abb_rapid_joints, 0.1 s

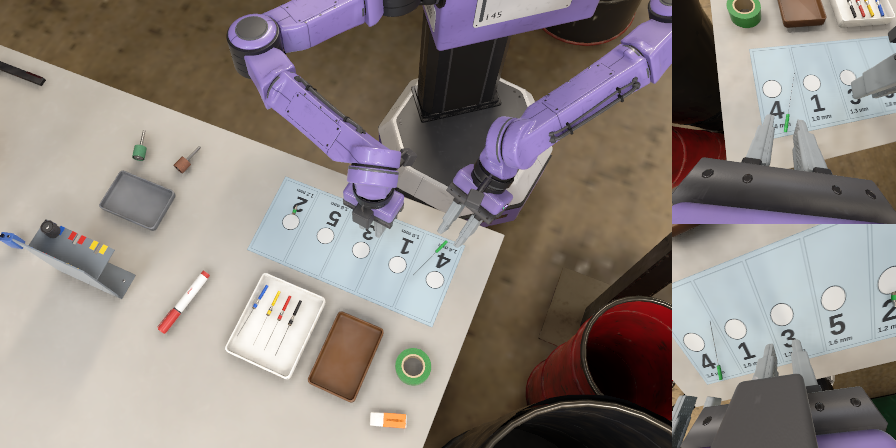R joints 105 77 82 108 -50 -115 112, 475 -385 45, 6 -4 -100, -69 -73 -1, 22. L joints 109 -11 71 67 90 50 10, 528 -248 53, 33 -50 -80, -84 -55 0, 28. Torso joints 585. Camera 914 -465 1152, -38 1 -92, 21 98 -7
T_ROB_R: MoveAbsJ [105.1,76.8,82.0,107.7,-50.3,-114.9,112.2], vmax, fine, tool0;
T_ROB_R: g_MoveTo 22.5;
T_ROB_L: MoveAbsJ [109.3,-11.4,70.8,67.4,89.9,49.8,10.0], vmax, fine, tool0;
T_ROB_L: g_MoveTo 27.5;
Set_torso [585.3];

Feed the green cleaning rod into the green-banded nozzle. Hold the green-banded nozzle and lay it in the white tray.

T_ROB_R: MoveAbsJ [106.6,89.1,82.3,109.8,-52.2,-117.0,95.1], vmax, fine, tool0;
T_ROB_L: MoveAbsJ [107.5,-15.0,71.5,62.0,90.6,50.3,7.4], vmax, fine, tool0;
